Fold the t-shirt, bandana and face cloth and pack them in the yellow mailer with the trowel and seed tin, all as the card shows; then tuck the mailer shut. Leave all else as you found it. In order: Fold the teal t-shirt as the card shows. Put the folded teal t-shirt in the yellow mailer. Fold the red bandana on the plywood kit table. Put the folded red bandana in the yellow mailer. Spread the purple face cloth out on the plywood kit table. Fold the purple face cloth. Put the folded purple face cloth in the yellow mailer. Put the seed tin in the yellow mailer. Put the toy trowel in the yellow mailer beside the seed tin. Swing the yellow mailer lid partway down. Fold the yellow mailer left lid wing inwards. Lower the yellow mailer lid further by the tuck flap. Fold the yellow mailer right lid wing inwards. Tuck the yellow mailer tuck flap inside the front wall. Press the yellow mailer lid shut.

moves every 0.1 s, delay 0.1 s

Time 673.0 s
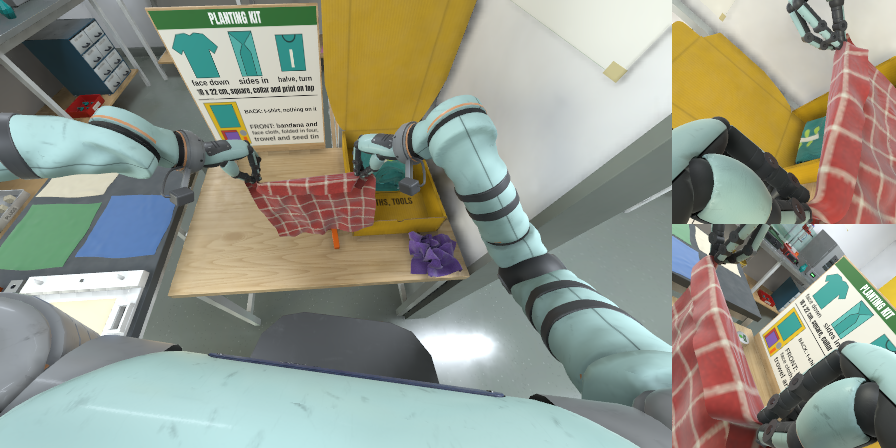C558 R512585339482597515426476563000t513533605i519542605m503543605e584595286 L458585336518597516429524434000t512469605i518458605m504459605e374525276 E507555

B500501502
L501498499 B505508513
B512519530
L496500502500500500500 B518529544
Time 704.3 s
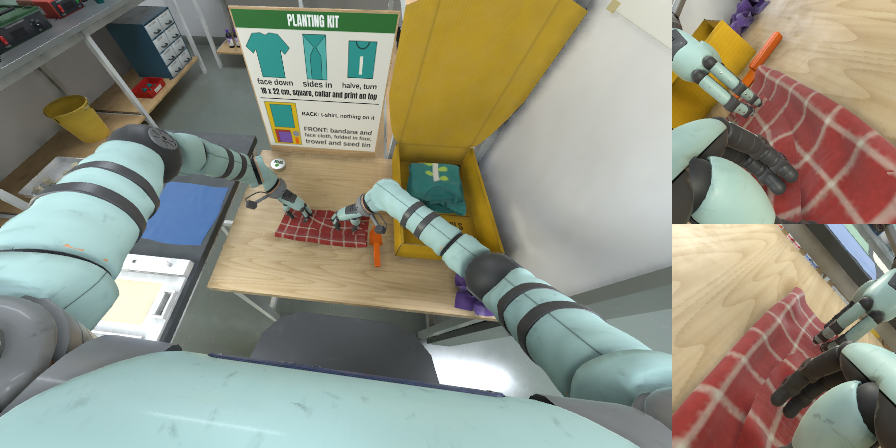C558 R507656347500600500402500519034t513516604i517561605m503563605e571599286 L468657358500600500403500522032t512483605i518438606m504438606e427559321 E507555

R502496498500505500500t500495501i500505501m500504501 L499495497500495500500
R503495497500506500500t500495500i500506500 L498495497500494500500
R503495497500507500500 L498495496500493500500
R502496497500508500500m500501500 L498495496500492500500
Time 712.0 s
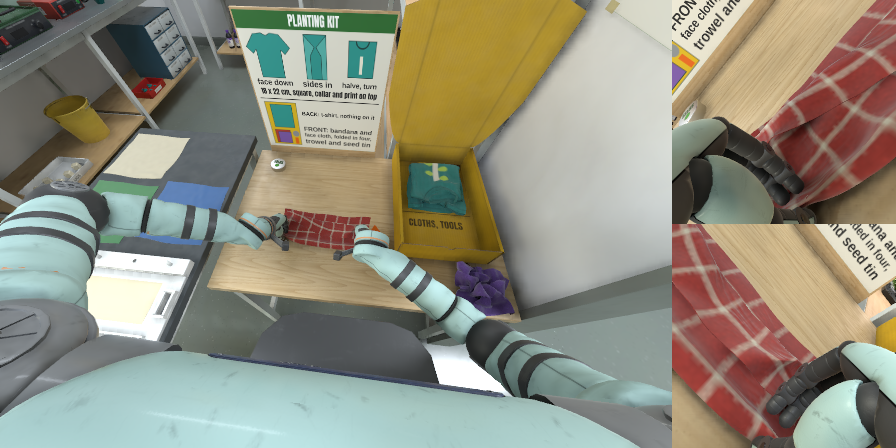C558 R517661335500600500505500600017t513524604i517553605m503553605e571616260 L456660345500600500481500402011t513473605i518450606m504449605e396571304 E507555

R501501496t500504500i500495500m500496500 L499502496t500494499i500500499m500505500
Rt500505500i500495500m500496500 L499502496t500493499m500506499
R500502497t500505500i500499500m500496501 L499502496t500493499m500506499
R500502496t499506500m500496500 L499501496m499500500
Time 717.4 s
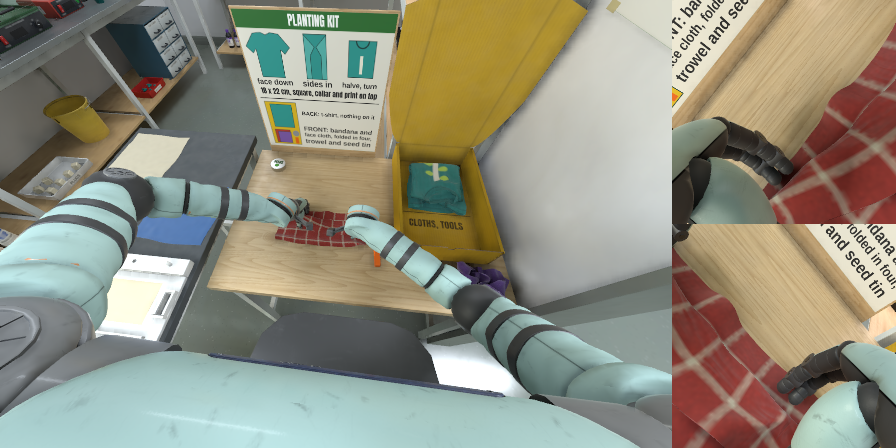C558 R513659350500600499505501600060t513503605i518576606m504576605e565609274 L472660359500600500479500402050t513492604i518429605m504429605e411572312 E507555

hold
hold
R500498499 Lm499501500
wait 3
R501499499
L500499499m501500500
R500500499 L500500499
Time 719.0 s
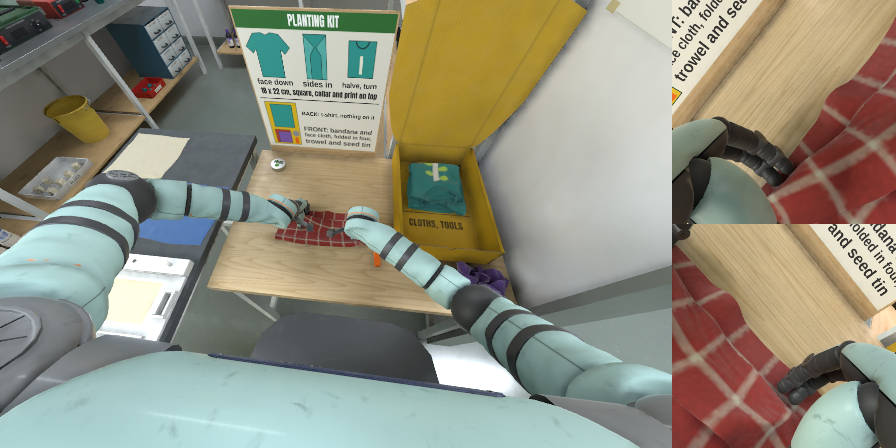C558 R513661350500600499505501600061t513503605i518576606m504576605e565610275 L472660359500600500479500402050t513492604i518429605m504429605e411573312 E507555

R500500496t500488499i500509500m499515500 L500500496t500513501i500488500m500482500
R501500496i500508498m499514500 L500500496m500483499
R501500497m499510499 L500500496m500489499
R501500497i500503499 L500500497
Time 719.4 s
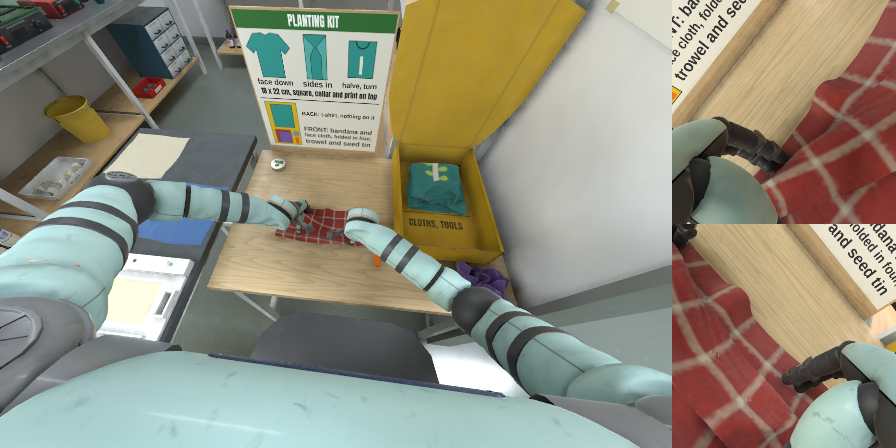C558 R513661349500600500505500600081t513490603i518587605m503593605e565610274 L471661358500600500479500402079t513505605i518416605m504412605e411574312 E507555

R500500497m500502500 L499500497t500499500i500501500m500498500
R500500496m500499500 L499500496t500495501i500504501m500505501
R501500496 L500500495t500491501i500507501m500507501
R501500496m501496501 L500500495t500491502i500507502m500507501
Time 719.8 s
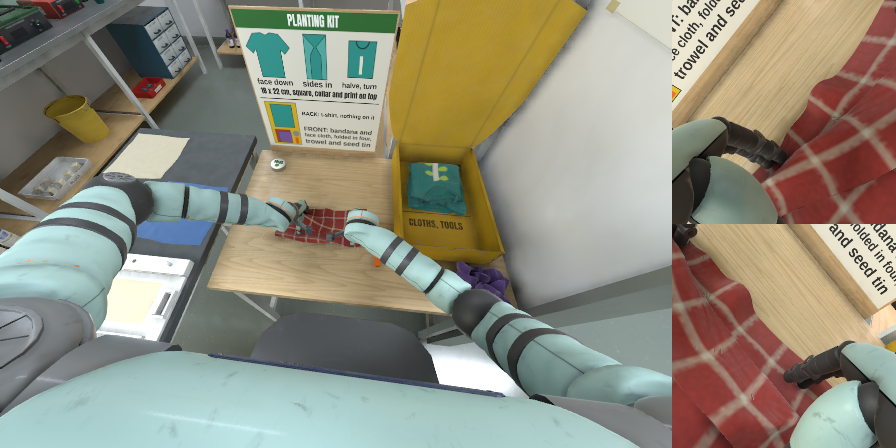C558 R513661348500600500505500600081t513490603i518589604m503596604e566611273 L471661357500600500479500402076t513503605i518417606m504410605e410574311 E507555

Rm501495501 Lt500492501i500505501m500505501
Rm501494501
Rm500493501 Li500503500m500502500
Rm500493502 L499501499
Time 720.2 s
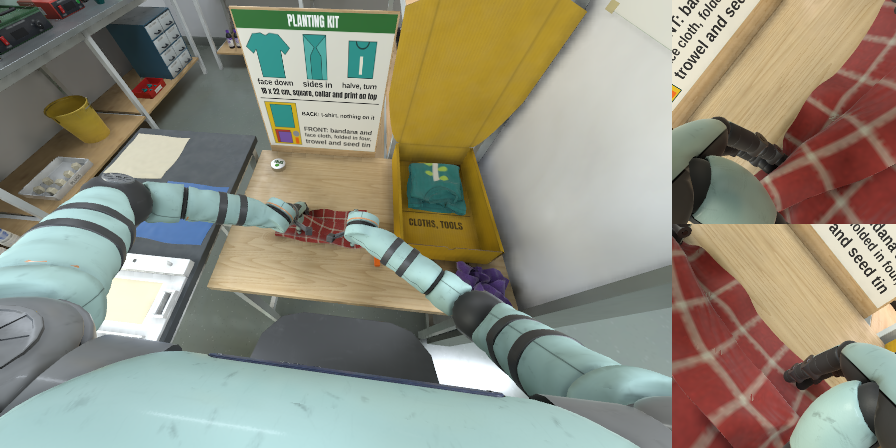C558 R513661347500600500505500600081t513489603i518589604m504594604e566611272 L471660356500600500479500402066t512497606i518422607m504415606e409574311 E507555

R500500499m500493502 Lt501498500
Lt501500500i500500499
Rm500493501 Lt500502499i500499499
Lt500503499i500498499
Lt500503499
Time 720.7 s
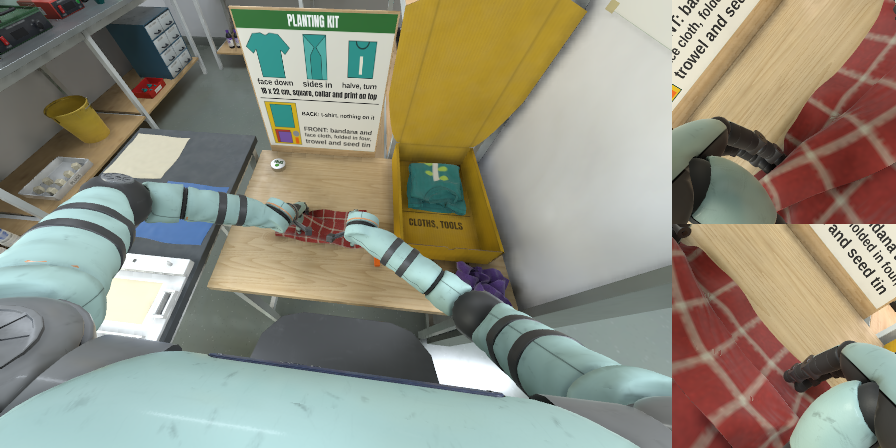C558 R513661347500600500505500600081t513490603i518589604m504591605e566611272 L471660356500600500479500402064t513496606i518423606m504416605e409574311 E507555

Rm500495502
Rm500495502 L500500499t500501500
hold
Lt500501500
R501499499 L500498499
R501496499 L500495499
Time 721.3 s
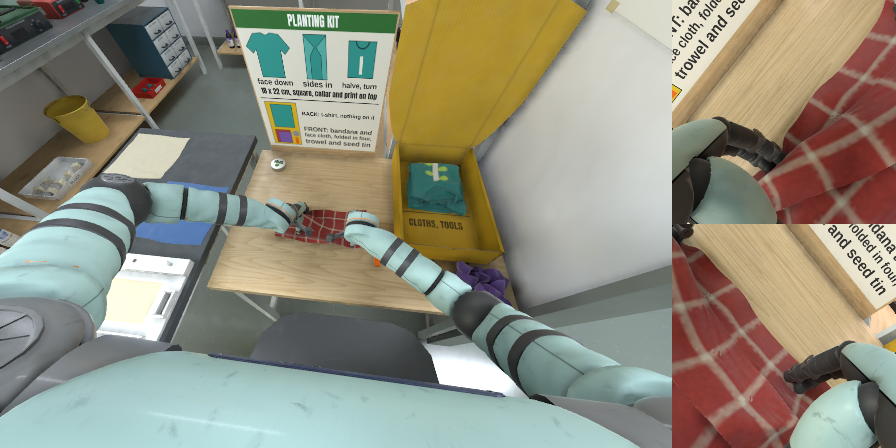C558 R513661347500600501505499600081t513490603i518589604m504590605e566611272 L471660356500600500479500402068t513499605i518421605m504416605e409574311 E507555

R500493499 L500491500
R500489499499501500500m499500500 L501488499t500506499i500496500m500499500
R501488499m500503499 L501489498
R500490499m500504499 L500491499500499501500i500496500
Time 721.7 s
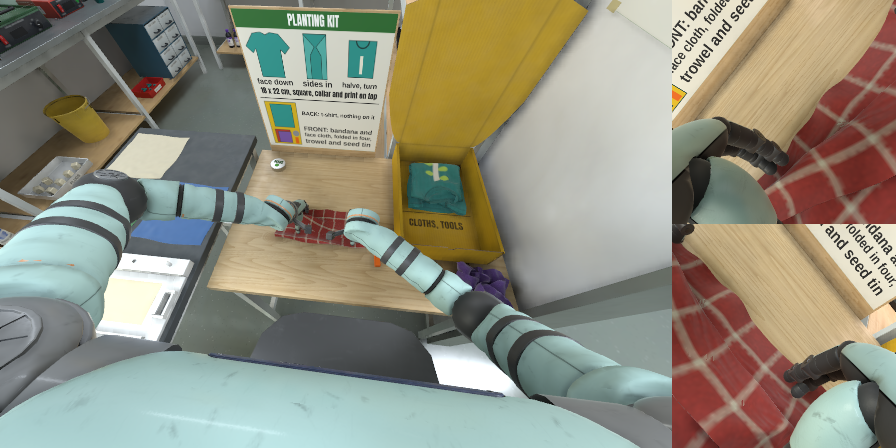C558 R513658347500600499505501600081t513490603i518589604m503586606e566611272 L471657356500600500479500402072t512502605i518418605m504416606e408572310 E507555

R500494499 L500494499
R501497499
L501498500
hold
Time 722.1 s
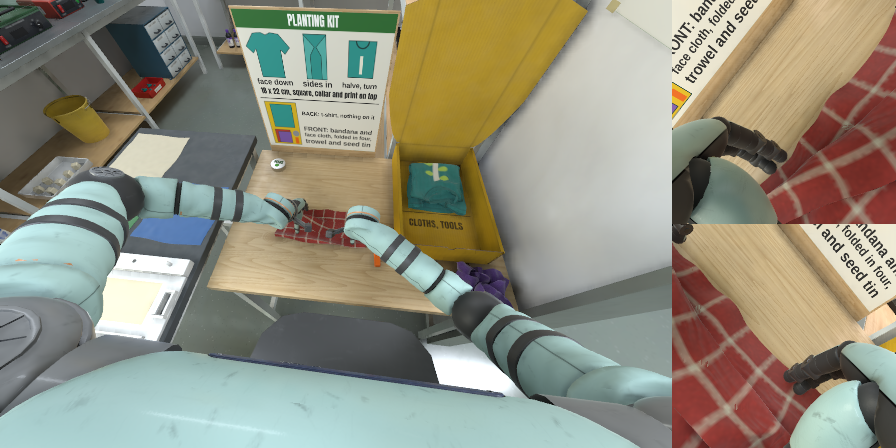C558 R513656347500600499506501600081t513490603i518589604m503589606e566611272 L471655356499600500480500402077t512505604i518415605m504416606e408571311 E507555

Rt500504501i500499501m500499500 Lt500498500i500501500
R500498498t500511501i500494501m500494500 L499498498t500492500i500507500m500506500
R500497497t500516501i500488501m500489500 L497497498t500487500i500512500m500511500
R501496496t500513500i500486500m500489499 L494496498t500487500i500511500m500511500
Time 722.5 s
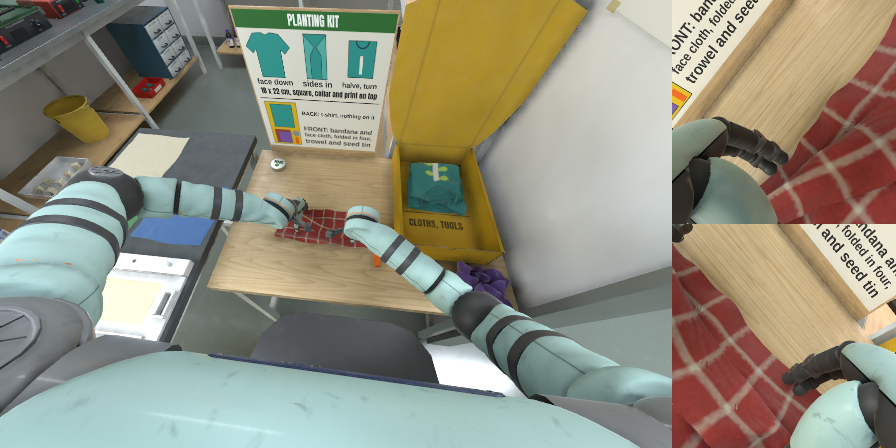C558 R513656347500600499506501600076t513497604i518585605m503585606e566611272 L470655356499600500480500402068t512500604i518420606m504419606e407571311 E507555

R501495495t499512500i500488500m500489500 L493496497t500487500i500511500m500512500
R501495493t499512500i500489500m500488500 L492496496t500487500i500511500m500512500
R501496492t500514500i500488500m500488500 L491496495t500495500i500511500m500512500
R501496493t500507500i500488500m500488500 L491496495t500497500i500505500m500506500
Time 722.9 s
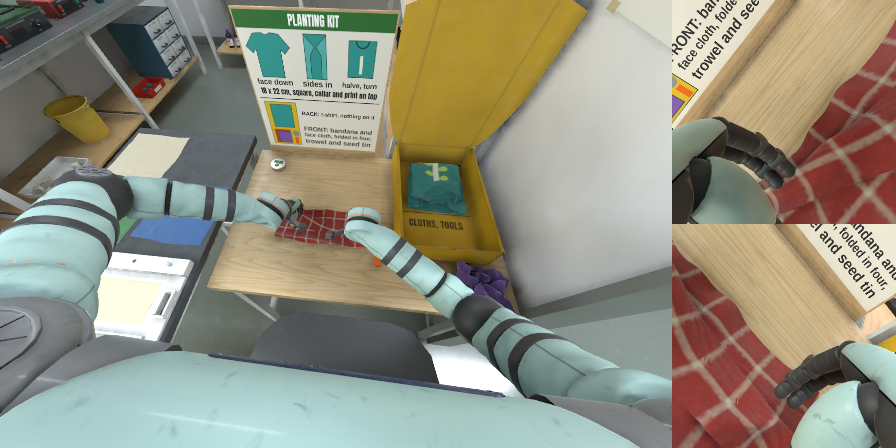C558 R513654345500600499505501600049t512511605i518570605m503573605e566612270 L467654355499600500480500402041t512486604i518433606m504432606e405569310 E507555

R501496493t500503500i500495500m500489500 L491496494t500497500i500504500m500504500
R501498491t500503500i500495500m500495500 L491497494
R501498491t500499500i500499500m500500499 L491498493i500504499m500503499
R501499492t500504499i500495499m500499499 L492498492i500500499m500501500e494495497
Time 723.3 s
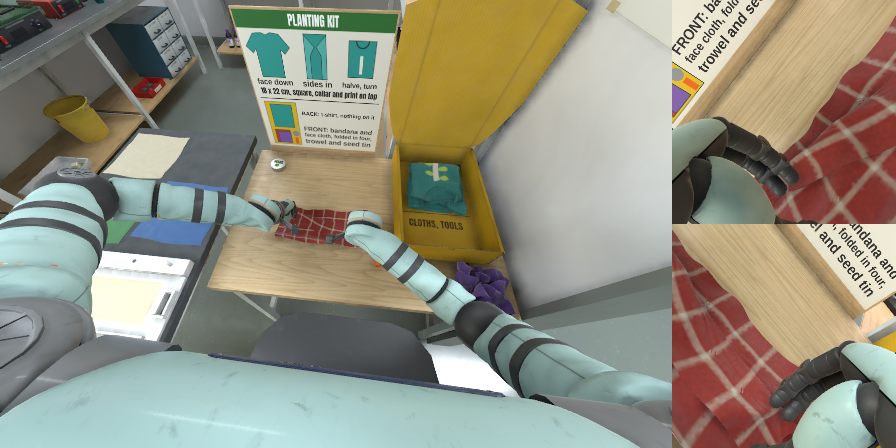C558 R513653341500600499505501600028t513519605i518559605m503559605e567613268 L463653352499600500480500402029t512482604i518440606m504440606e401568308 E507555

R501500491t500502500i500499500m500498500 L492499492
R501500491t500504499i500498499m500499500 L493500492i500499500
R501501492t501507499i500496499m500498500 L494501492
R501501493t500499500i500501500m500501500 L495501492
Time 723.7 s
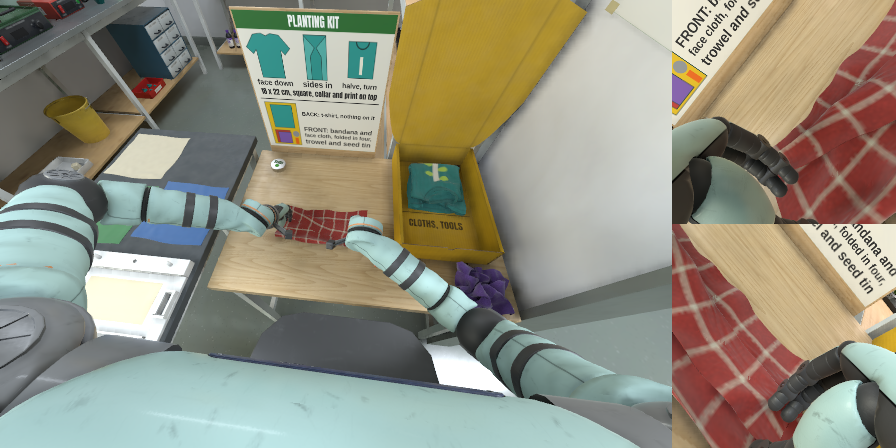C558 R513654338500600499506501600023t513522604i518557605m504559605e567615265 L459654349499600500480500402028t512481604i518440605m504440606e397567306 E507555

R501501494t500502500i500500501m500499500 L496502492
R501501495t500497501i500502501 L497501493
R501501496 L498501495
R501500497i500501500 L499500496
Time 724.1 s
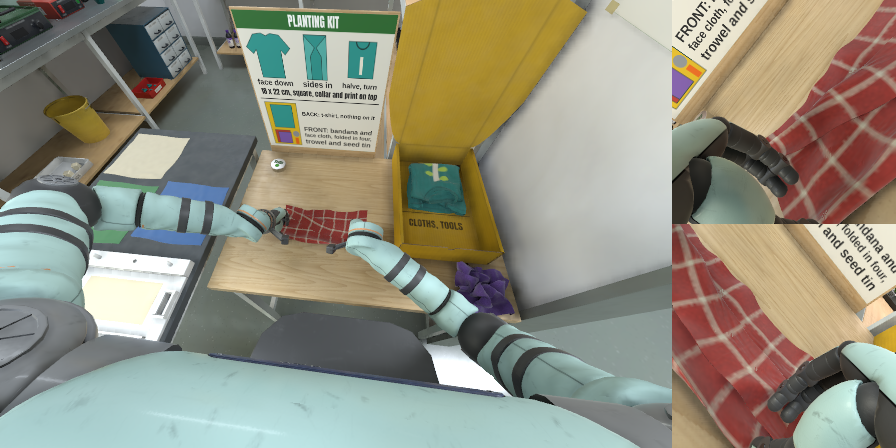C558 R513655336500600499506501600022t513523604i518557605m504558605e568616263 L457655347499600500480500402028t512481604i518441605m504440606e395568304 E507555

Rt500499500
R501499499
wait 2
R501499498 L500500499
R501501496e503500501 L500502499
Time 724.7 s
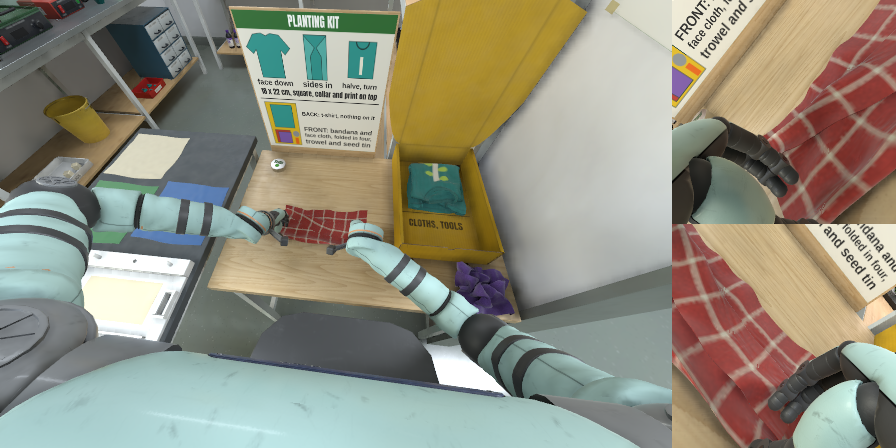C558 R513656336500600499506501600024t513521604i518558605m504558605e568616263 L457655346499600500480500402028t512481604i518441605m504440606e395568303 E507555

R500502494 L500504499
R500503493 L500505499
R501504494 L500505499500500500500
R501504495 L500505498
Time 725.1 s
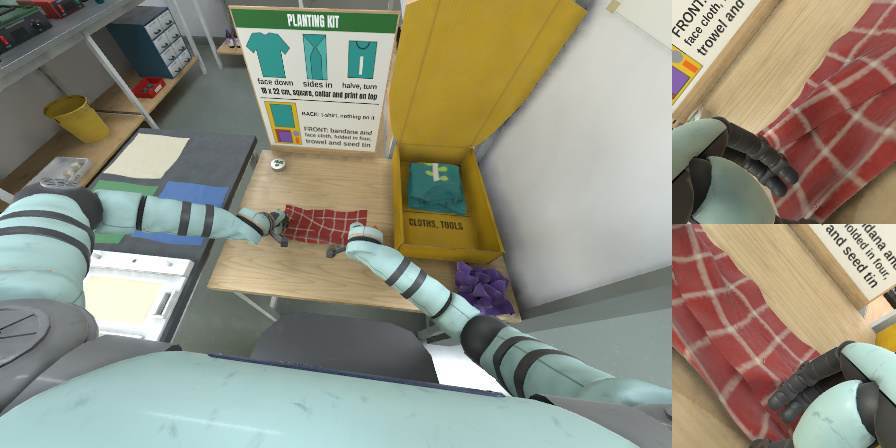C558 R513657334500600499505501600024t513521604i518558605m504558605e569616262 L456658346499600500480500402028t512481604i518441605m504440606e395569303 E507555

R501504497 L500505497
R501505498 L500504497
R500504499 L500502497
R500502500 L500500496
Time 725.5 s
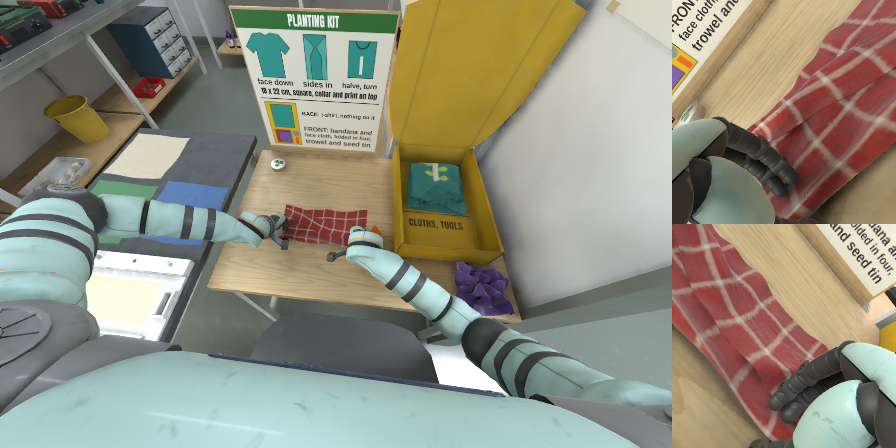C558 R514659333500600499506501600024t513521604i518558605m504558605e570616261 L456660345500600500480499402028t512481604i518441605m504440606e396571303 E507555

L500499494
R501500499 L500499494
L499499495m499500500
L499499495
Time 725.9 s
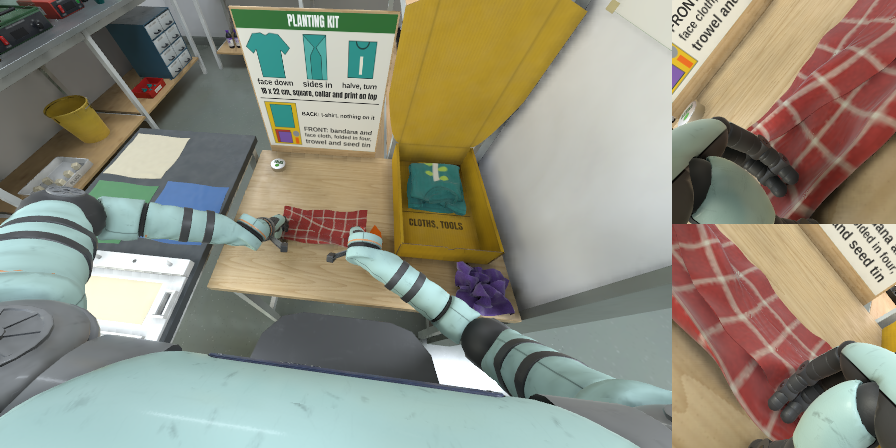C558 R513660333500600499506501600024t513521604i518558605m504558605e569616261 L456660344500600500480500402028t512481604i518441605m504440605e395572302 E507555

R500499500
hold
hold
R501499499
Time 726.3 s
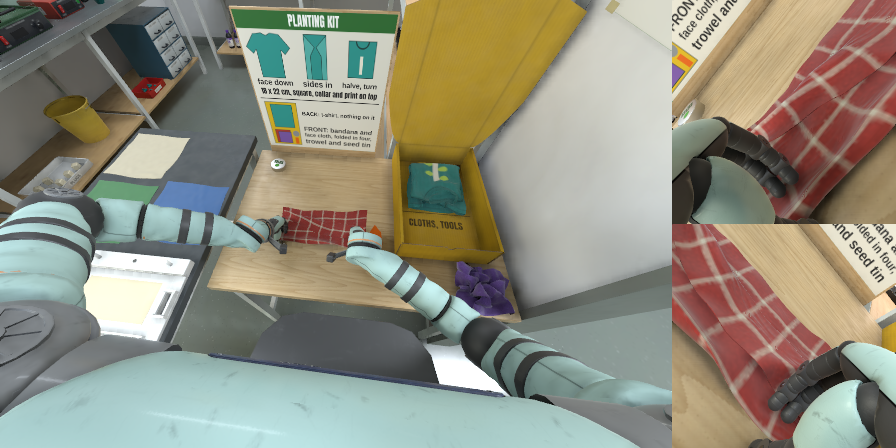C558 R513660333500600499506501600024t513521604i518557605m504557605e569616261 L456660343500600500480500402028t512481604i518441605m503440605e394572301 E507555

R501500499 L501500499
L501501499
R501501499m500500501 L500502499m501499500
hold
Ri500501501 Li500499501
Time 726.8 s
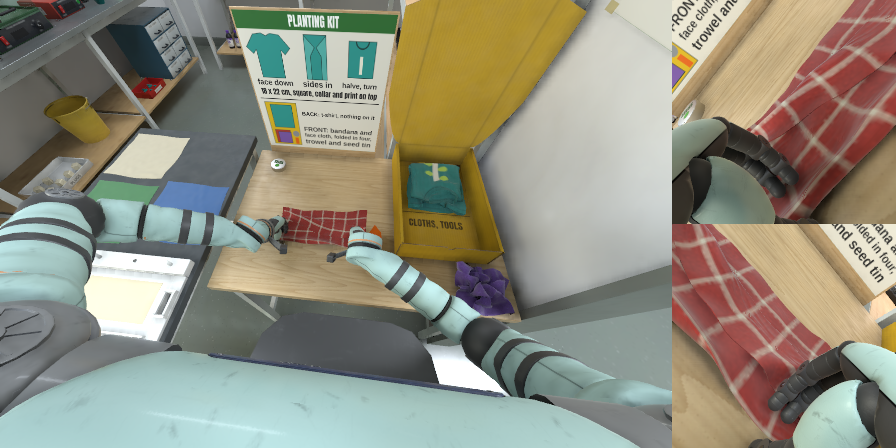C558 R513661333500600499505501600024t513521604i518557605m504557605e569616261 L456661343500600500480500402028t512481604i518441605m503441605e395572302 E507555

hold
Rm500501500 Lm500499501
Rm500501500
Rt500501500i500499500m500499500 Lt500499500i500501500m500500501
Rt500505500i500494500m500495500 Lt500495500i500505500m500504500
R501502501 L501501500m500504500
R501501501t500505500i500493500m500495500 L501501501t500495500i500505500m500505500
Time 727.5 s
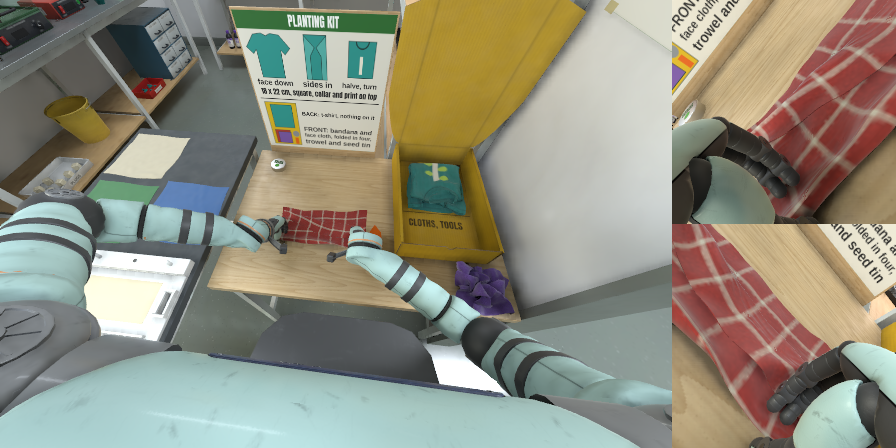C558 R513660334500600500505500600019t513524604i518555606m504555605e569616262 L456661344500600500480500402023t513479604i518443605m504442605e394572302 E507555

R501501500t500504500i500493499m500495500 Lt500496500i500505500m500504500
Rt500504500i500493499m500495500 L501501500t500496500i500505500m500504500
R500501500t500504500i500494500m500495500 L501501500t500496500i500505500m500504500
R500501501t500504500i500495500m500495500 L501501500t500495500i500506500m500505500
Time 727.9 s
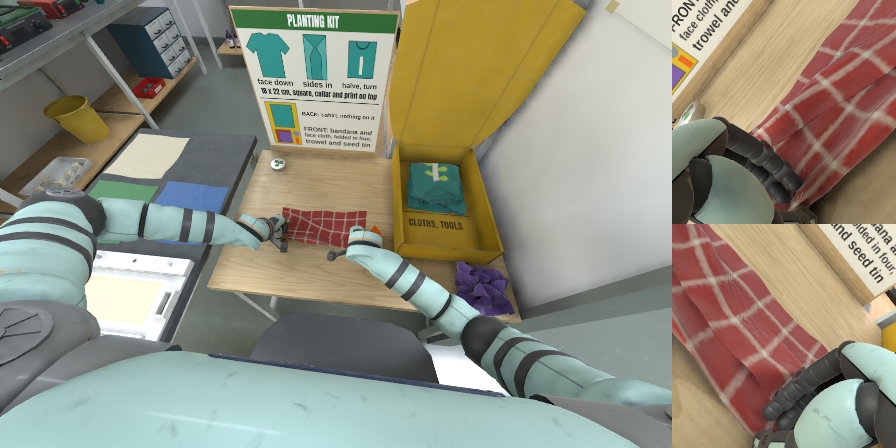C558 R513661334500600499505501600008t513528605i518548605m504549605e569616262 L456661344500600500480500402015t513475605i518447605m504447605e395572302 E507555

R501501501t500505500i500495500m500496500 L501501500t500495500i500506500m500505500
Rt500505500i500495499m500495500 L501501500t500495500i500506500m500505500
R501501500t500505500i500495499m500495500 L501501500t500495500i500506500m500505500
R501501501t500506500m500495500 L500502501t500494500i500507499m500505500
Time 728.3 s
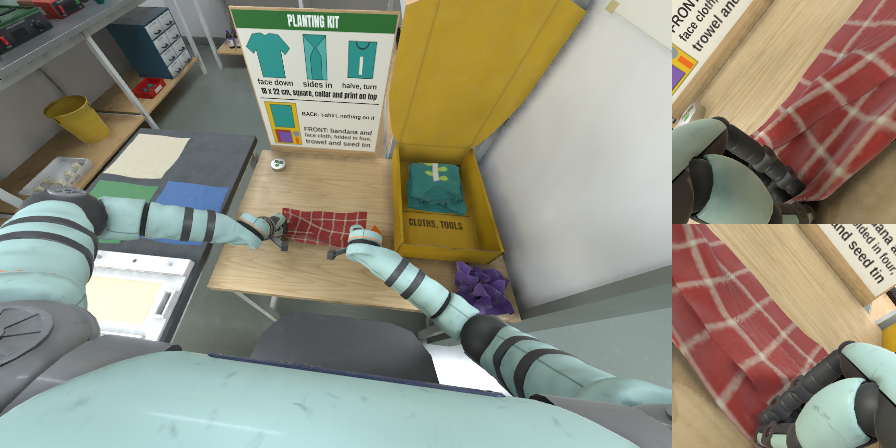C558 R513661335500600499505501600000t513532605i518542605m504543605e569616262 L456660345500600500480500402005t513470605i518454606m504453605e395572302 E507555

R501501501t500507499m500495500 L500502501t500492499i500502499m500505500
R501502501t500508499m500499500 L501501500t500496499m500506500
Rt501510497i499495498m500499499 Lm500506499
R502501500t501514495i499492497m500498498 L500502499t499493498i500503499m500501499
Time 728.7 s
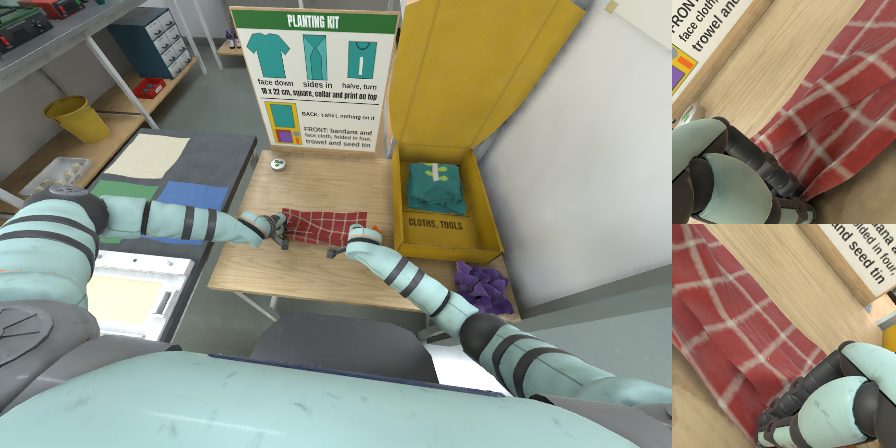C558 R513660336500600499505501600000t512533606i518540605m504539605e569616263 L456660346500600500480500402001t513470606i518457606m504458606e396572303 E507555

Rt502517494i499491496m500495498 Lt500487497i500506498m500501499
R501500500t502516495 Lt500483495i499509497m500502498
R501500500 Lt500482494i499509496
hold
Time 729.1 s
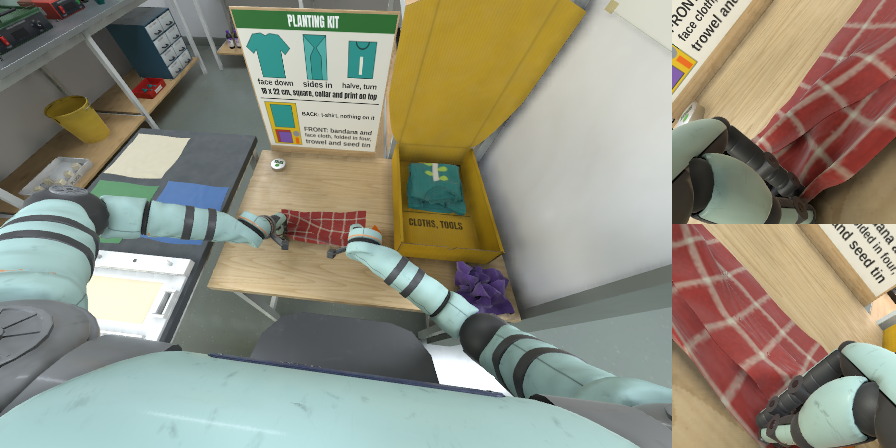C558 R513661336500600499505501600000t512536605i519540605m503538605e569616263 L456660346500600500480500402000t513470606i518458606m503457605e396572303 E507555

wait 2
R501499500t502513496i497493497m501498499
R501498500t501501499i499502500m500506501
R501497500t501486500i500516501m500520501
R501496499t501479499i500522500m499523500
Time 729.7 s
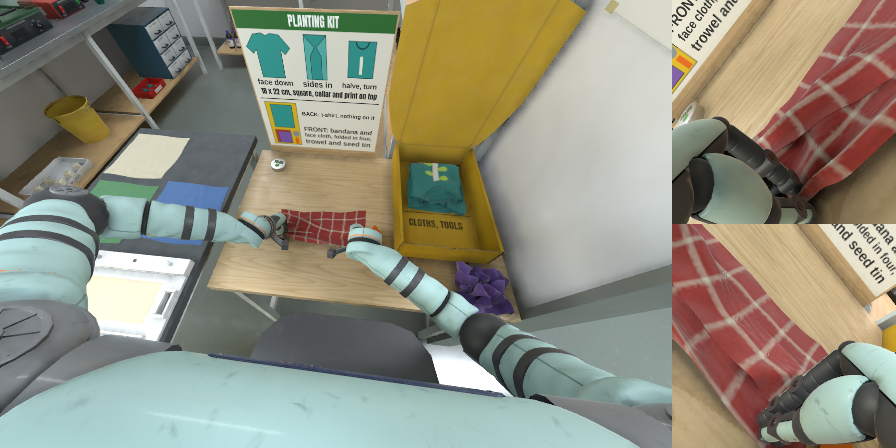C558 R513660336500600499505501600000t512536606i518542605m503540606e569616263 L456661346500600500480499402000t514469606i518457606m503457605e396572303 E507555

R501495499t500480499m501516500
R500495499i499512499m501511499
R500496500
R500496500500499500500t500498500
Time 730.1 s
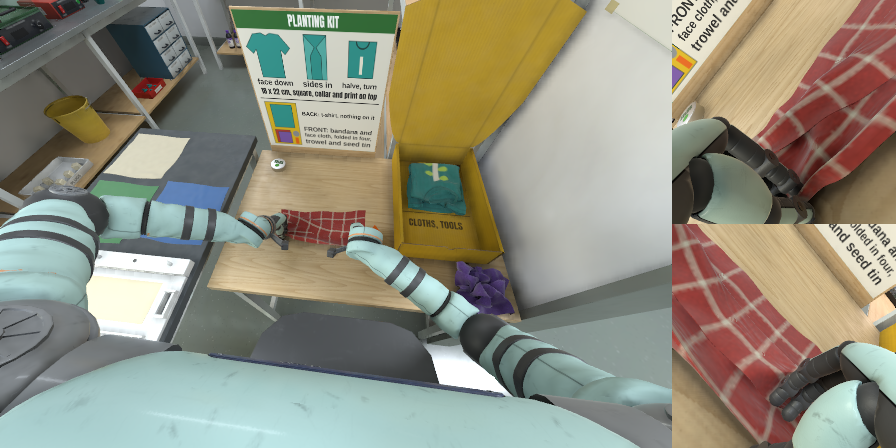C558 R513659335500600499505501600033t512516605i518563605m503561606e569616263 L456661346499600500480499402000t514469606i518457606m503457605e396572303 E507555

R501495499501495500500m500501500
R501495499501492500500
R500496500500488500500
R500496500500485500500
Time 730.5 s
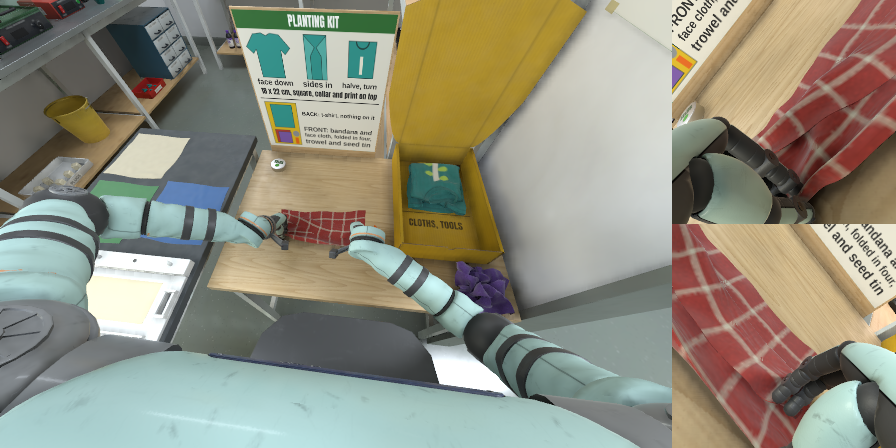C558 R514657336500600500499500600038t512514605i518565605m503565605e571615264 L456661346500600500480499402000t514469606i518457606m503457605e396572303 E507555

R499496499500483500500
R500495499500483500500
R500496500500483500500
R499496500500482501500e518485515
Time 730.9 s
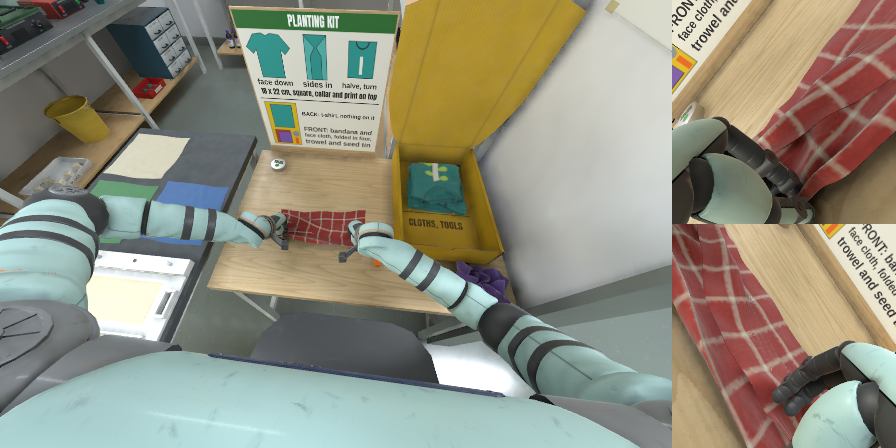C558 R513656335501600500474500597038t512514605i518565605m503565605e578612267 L456661346499600500480499402000t514469606i518457606m503457605e396572303 E507555

R499497500499481501500e518484516
R499497500499481500500
R499498499500481500500
R499498499500481501500
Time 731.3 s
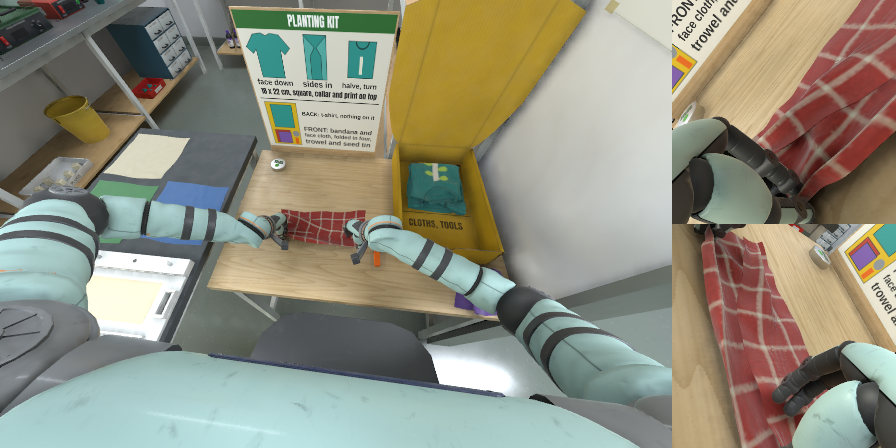C558 R513655336501600500451500587038t512514605i518565605m503565605e585606274 L456661346499600500480499402000t514469606i518457606m503457605e396572303 E507555

R499498500500481501500
R499499500500481500500
R498500500499481500500
R498500499499481500500
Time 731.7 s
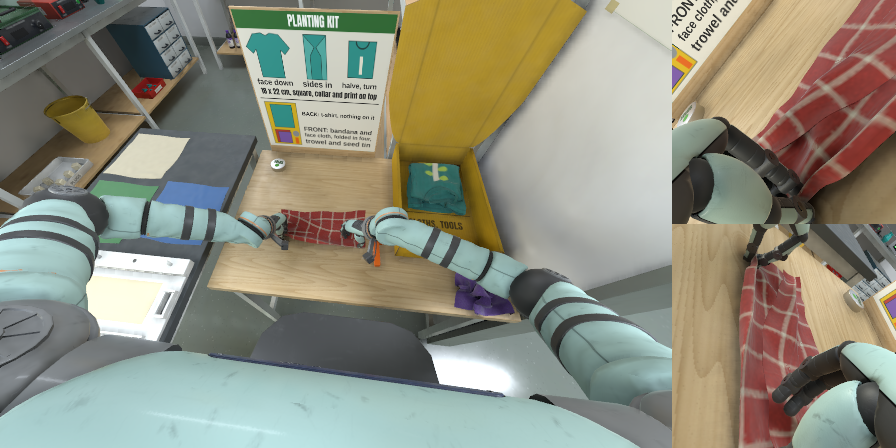C558 R512655336501600501425500566038t512514605i518565605m503565605e589599280 L456660346499600500480499402000t514469606i518457606m503457605e395572303 E507555

R498501499500482500500
R498501499500482500500
R498501499500482500500
R499501499500483500500
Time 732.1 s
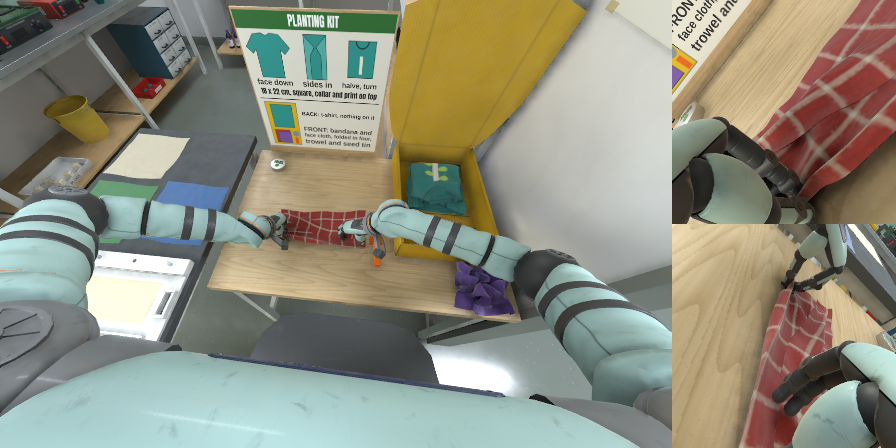C558 R511656335501600500411500545038t512514605i518565605m503565605e589593286 L456660346499600500480499402000t514469606i518457606m503457605e396572302 E507555

R499501499500484500500
R499501499500485500500
R500501500500491500500
R500501499500497500500
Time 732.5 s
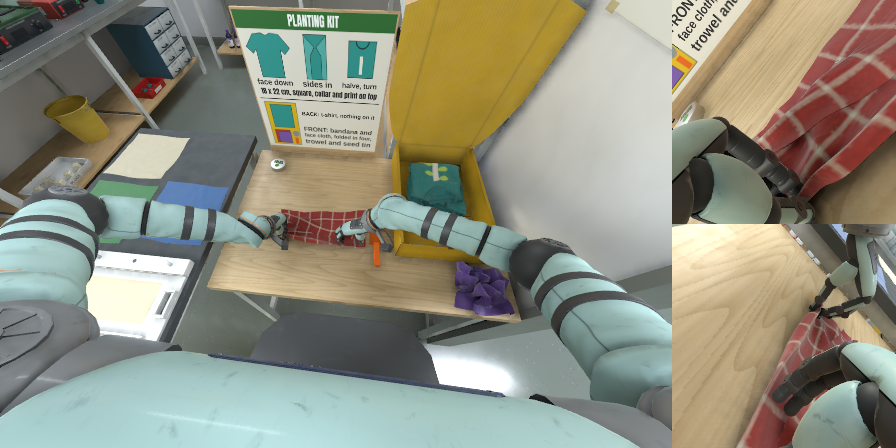C558 R510657335501600501402500518038t512514605i518565605m503565605e587591289 L456660346499600500480499402000t514469606i518457606m503457605e396572302 E507555

R500501499
R500502499
R500502499
R500501499
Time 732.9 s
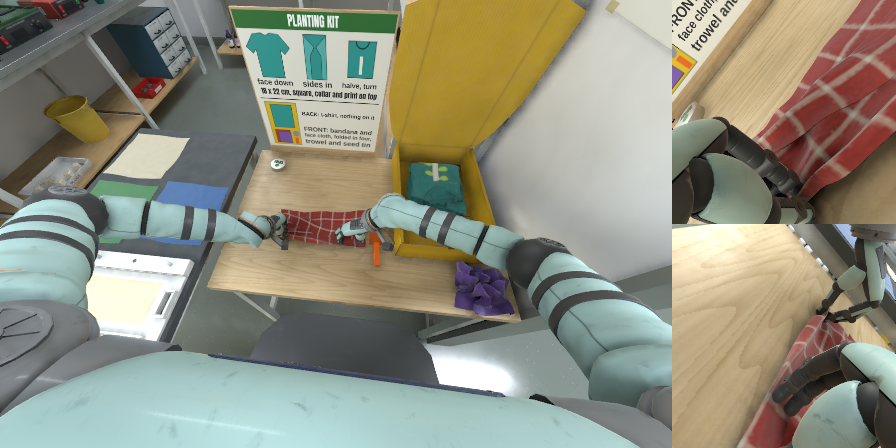C558 R510658335501600500401500516038t512514605i518565605m503565605e586591289 L456660346499600500480499402000t514469606i518457606m503457605e395572302 E507555

R500501500
R501501500
R501501499
hold
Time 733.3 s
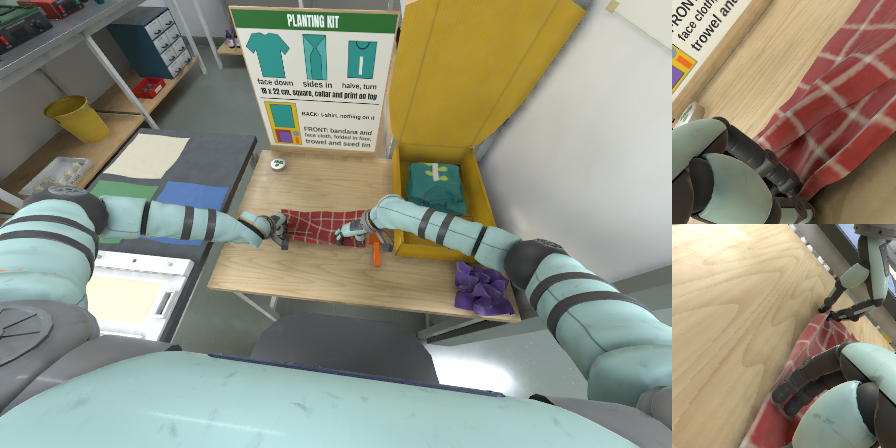C558 R510659335500600500401500516038t512514605i518565605m503565605e585592289 L456660346499600500480499402000t514469606i518457606m503457605e395572302 E507555

hold
hold
R500500500
R500501500
R500501500
